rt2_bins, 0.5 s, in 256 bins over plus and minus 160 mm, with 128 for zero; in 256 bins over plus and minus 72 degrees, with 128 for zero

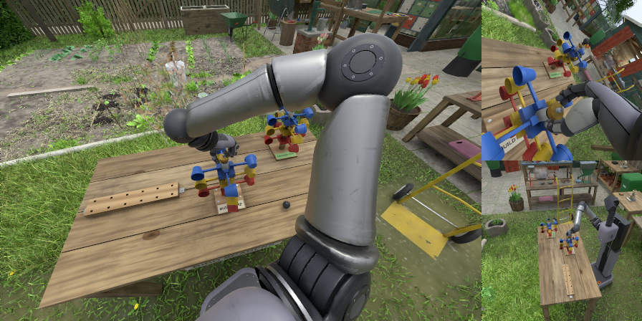R 425 -181 262, 0 0 -100, 10 -100 0, 37, tips 13 14 104, 20 63 105, 6 64 106, -8 33 55. Base. Head -33 50. Camera 116 -43 645, 54 -35 -77, -54 -84 0

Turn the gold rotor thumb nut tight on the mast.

0 127 129 128 129 127 234 137 128 128 128 128 128 128 128 128 128 128 128 128 128 128 128 128 128
